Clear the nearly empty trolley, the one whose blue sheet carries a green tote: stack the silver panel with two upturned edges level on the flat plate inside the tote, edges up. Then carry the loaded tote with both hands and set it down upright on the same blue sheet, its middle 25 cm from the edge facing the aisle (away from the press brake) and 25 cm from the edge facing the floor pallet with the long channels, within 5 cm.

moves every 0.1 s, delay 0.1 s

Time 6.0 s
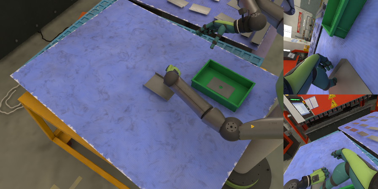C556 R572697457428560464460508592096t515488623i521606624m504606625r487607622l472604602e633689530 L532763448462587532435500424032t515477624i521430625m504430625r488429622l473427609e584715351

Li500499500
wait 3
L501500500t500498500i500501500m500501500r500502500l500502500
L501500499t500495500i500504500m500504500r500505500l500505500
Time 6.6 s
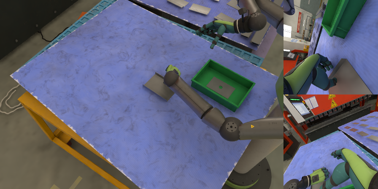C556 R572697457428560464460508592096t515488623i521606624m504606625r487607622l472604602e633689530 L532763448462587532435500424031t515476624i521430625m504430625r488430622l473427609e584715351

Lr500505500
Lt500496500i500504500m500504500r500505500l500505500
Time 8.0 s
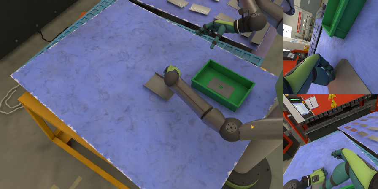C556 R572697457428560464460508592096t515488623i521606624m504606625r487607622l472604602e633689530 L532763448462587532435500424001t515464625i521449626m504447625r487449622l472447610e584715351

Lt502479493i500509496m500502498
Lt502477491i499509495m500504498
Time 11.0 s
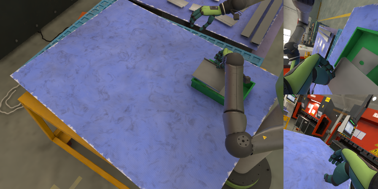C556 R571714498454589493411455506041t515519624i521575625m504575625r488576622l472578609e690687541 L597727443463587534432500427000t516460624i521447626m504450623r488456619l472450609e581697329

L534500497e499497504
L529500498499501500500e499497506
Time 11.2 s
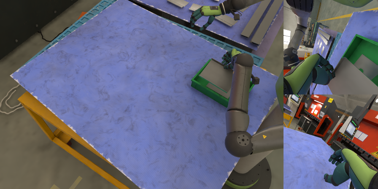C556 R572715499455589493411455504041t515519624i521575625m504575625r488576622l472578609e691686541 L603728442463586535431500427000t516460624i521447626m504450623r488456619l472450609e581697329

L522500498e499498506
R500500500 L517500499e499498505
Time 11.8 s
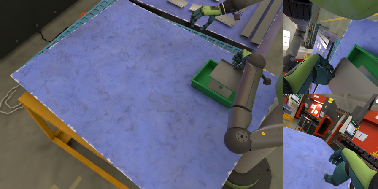C556 R572715499455589493411455504041t515519624i521575625m504575625r488576622l472578609e691686541 L613728441464587535431500428000t516460624i521447626m504450623r488456619l472450609e581697332

hold
Lt499469483
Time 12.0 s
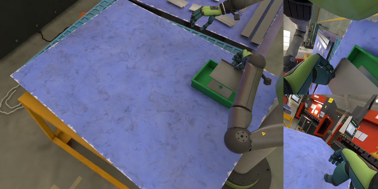C556 R572715499455589493411455504041t515519624i521575625m504575625r488576622l472578609e691686541 L613728441464587535431500428000t516460624i521447626m504450623r488456619l472450609e581696332

L500500500
L499503502
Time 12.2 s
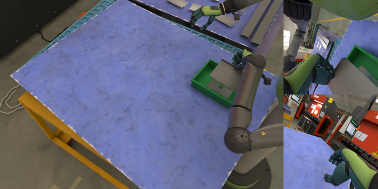C556 R572715499455589493411455504041t515519624i521575625m504575625r488576622l472578609e691686541 L613728441464587535431500428000t516460624i521447626m504450623r488456619l472450609e581696332

L498507505499499501500
L497512509499497501500
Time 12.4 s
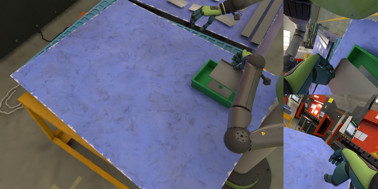C556 R572715499455589493411455504041t515519624i521575625m504575625r488576622l472578609e691686541 L613730442463587534431500427000t516460624i521448626m504450623r488456619l472450609e580697333

L497516510500496500500
L497519508500496500500
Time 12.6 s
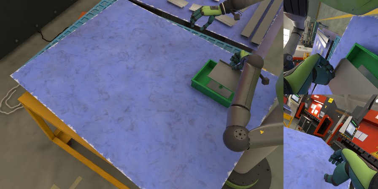C556 R572715499455589493411455504041t515519624i521575625m504575625r488576622l472578609e691686541 L612733445463587533434500425000t516460624i521448626m504450623r488456619l472450609e581700335

L498521506500496501500
L499524503501497500500
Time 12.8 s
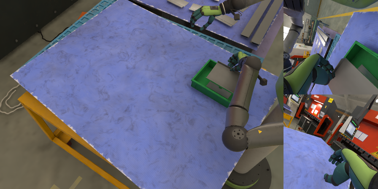C556 R572715499455589493411455504041t515519624i521575625m504575625r488576622l472578609e691686541 L611738446461587532436500423000t516460624i521448626m504450623r488456619l472450609e581703336

L499526501502499498500
L499525499505500496500
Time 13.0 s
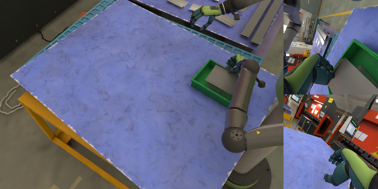C556 R572715499455589493411455504041t515519624i521575625m504575625r488576622l472578609e691686541 L611744446462587533437502423000t516460624i521448626m504450623r488456619l472450609e582708335

L499523498509500494500
L499521498510500492500
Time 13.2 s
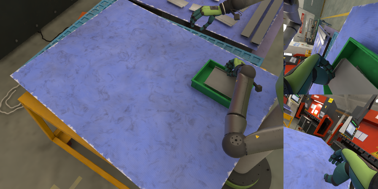C556 R572715499455589493411455504041t515519624i521575625m504575625r488576622l472578609e691686541 L611748446465586537437507423000t516460624i521448626m504450623r488456619l472450609e583711333

L499519498510500492500
L499517499509500493500
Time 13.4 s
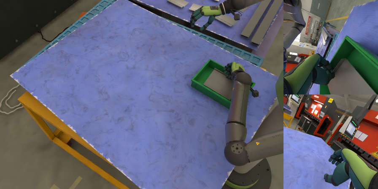C556 R572715499455589493411455504041t515519624i521575625m504575625r488576622l472578609e691686541 L611753446471585544438518424000t515459623i521448625m504448623r488456619l472450609e586717328

L499515499506500495500t500470485m501507497
L499513500
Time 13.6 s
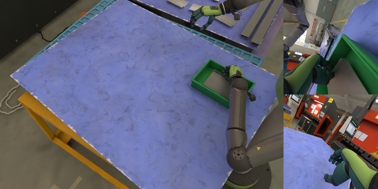C556 R572715499455589493411455504041t515519624i521575625m504575625r488576622l472578609e692686541 L611756446475584549439525425000t514458623i521448625m504446624r488456619l472450609e588722324

L499510500t501471485m501510495
L501507500
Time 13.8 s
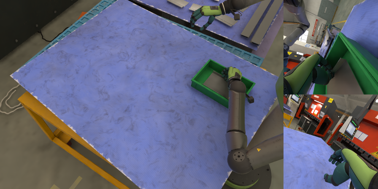C556 R572715499455589493411455504041t515519624i521575625m504575625r488576622l472578609e692686541 L611759446476583550439527425000t513458623i521448625m505446625r488456619l472450609e589724323

L501506500
hold
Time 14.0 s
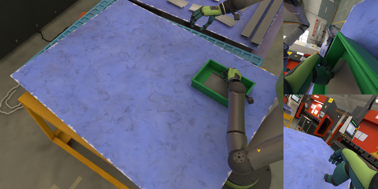C556 R572715499455589493411455504041t515519624i521575625m504575625r488576622l472578609e691686541 L611760446476583550439527425000t513458623i521448625m505445625r488456619l472450609e590725322

Lt503473486
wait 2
R502504495502497497500 L501501501500501500500t501484494i499512495m500507497
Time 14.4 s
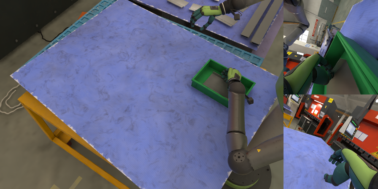C556 R572715499455589493411455504041t515519624i521575625m504575625r488576622l472578609e691686541 L611760446476583550439527425000t513458623i521448625m505445625r488456619l472450609e590725322

R505508488504495495500 Lt500498500i500501500m500501500
R509511481505492493500 L500500500t500501500i500499500m500499500r500499500l500499500
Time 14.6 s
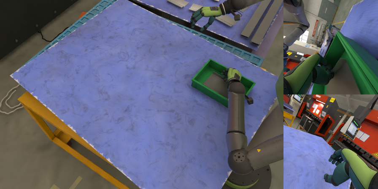C556 R573716497458590494409457501041t515519624i521575625m504575625r488576622l472578609e691686541 L611760446476583551439528426000t513458623i521448625m505445625r488456619l472450609e590725322

R513513477506490491500 L500499500t500501500i500499500m500498500r500498500l500498500
R515515475506488489500 L499495499t500502499i500498499m500498499r500497500l500497500
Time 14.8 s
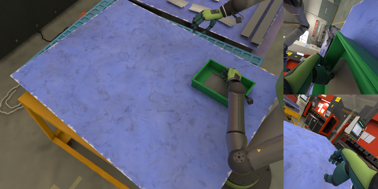C556 R576720491465594495407465491041t515519624i521575625m504575625r488576622l472578609e688687541 L611760446476583550439527426000t513460623i521446626m505444626r488455619l472449609e590724322

R516516475506488489500 L499489498t500502499i500498499m500497499r500497500l500496500
R517515475505488489500 L498480497t501508500i500488500m500492499r499489501l500489500
